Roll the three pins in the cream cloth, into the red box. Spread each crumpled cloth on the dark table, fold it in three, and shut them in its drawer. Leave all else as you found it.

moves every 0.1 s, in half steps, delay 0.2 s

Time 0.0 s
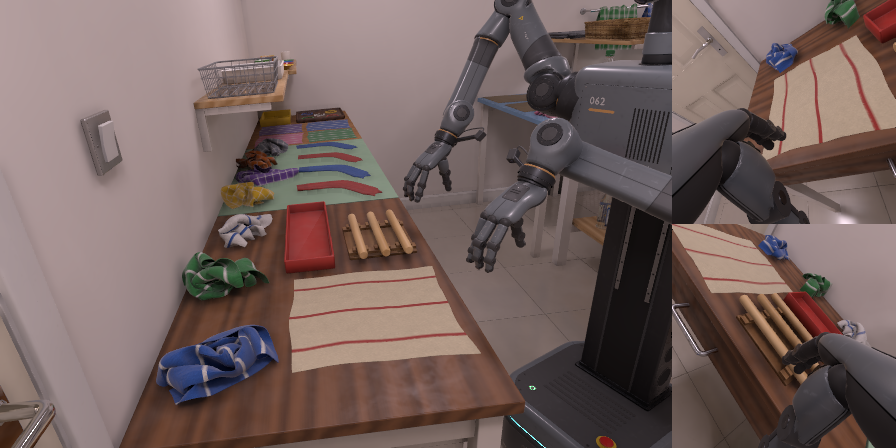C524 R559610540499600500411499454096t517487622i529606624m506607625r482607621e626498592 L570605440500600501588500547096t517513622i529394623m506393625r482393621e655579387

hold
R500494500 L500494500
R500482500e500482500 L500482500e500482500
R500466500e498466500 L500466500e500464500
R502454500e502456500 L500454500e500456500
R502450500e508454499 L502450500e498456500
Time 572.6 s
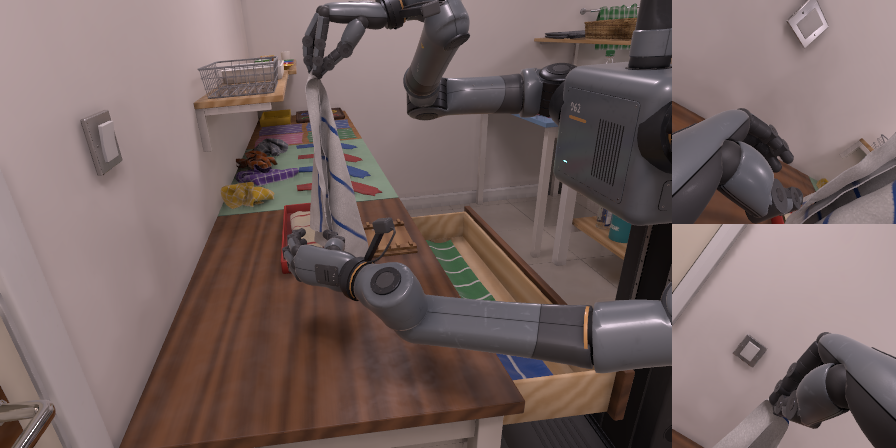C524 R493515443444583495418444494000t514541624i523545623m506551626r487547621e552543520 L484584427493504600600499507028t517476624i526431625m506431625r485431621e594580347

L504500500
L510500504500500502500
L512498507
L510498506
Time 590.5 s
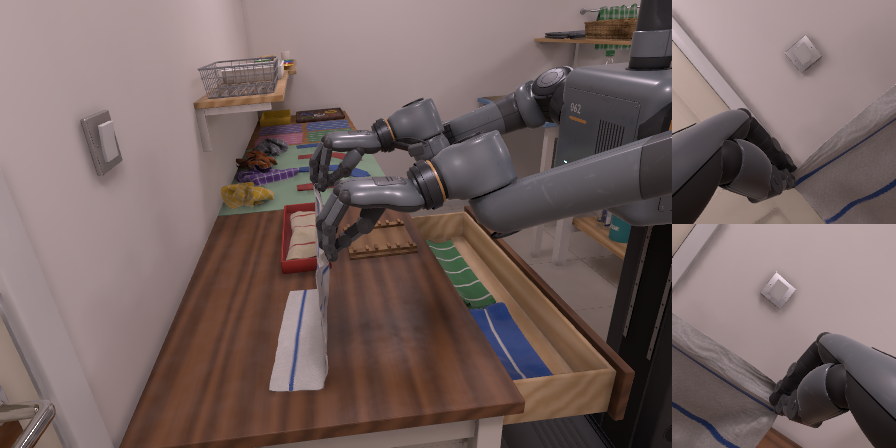C524 R489569454444583496418444495000t513542623i523545623m506552627r487547621e564575538 L494570389444583496582556506000t516457623i524449625m506451624r487452621e608519336

R524520501 L524522503
R524522503502500498500 L524522503500502498500
R524524503 L524524503e510514494
R524524501e510508510 L524524501e510516492
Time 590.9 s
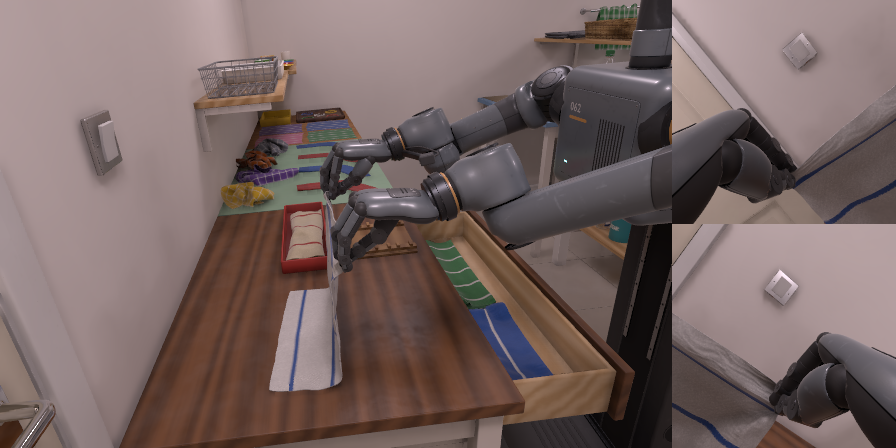C524 R493574454444583496418444495000t513542623i523545623m506552627r487547621e567578540 L498574389444583496582556506000t516457623i524449625m506451624r487452621e610519335

R524526499e510508510 L524524501
R526524501 L526524503
R528528503500500498500 L526526503
R528526501 L528526503
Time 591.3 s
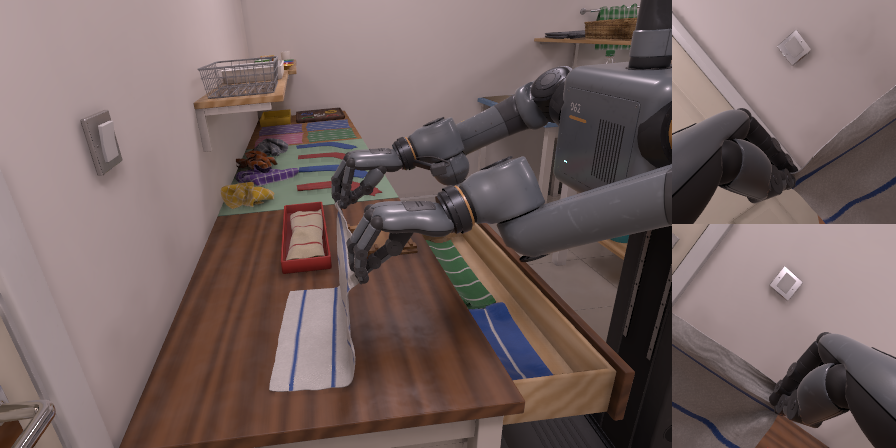C524 R499580455444583497417444494000t513542623i523545623m506552627r487547621e569580542 L504580390444583496583556506000t516457623i524449625m506451624r487452621e612522334

R528528501 L528528501
R528528501 L528528501500500498500
R528526501500500498500 L528528503
R528528501 L528526503
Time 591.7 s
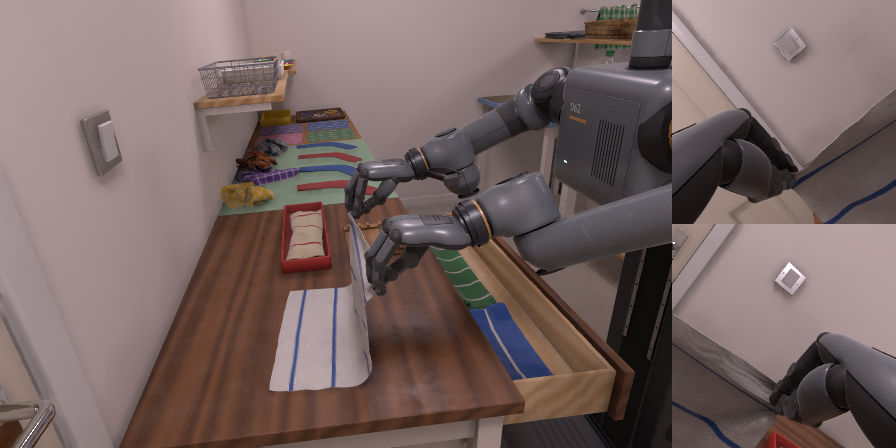C524 R505585455445583497417445494000t513542623i523545623m506552627r487547621e572584543 L509585390444583496583556506000t516457623i524449625m506451624r487452621e614524333

R528528503 L528528503
R528528503e514508511 L528528503500500498500
R528528501 L528528501
R530530501500500498500 L528528501
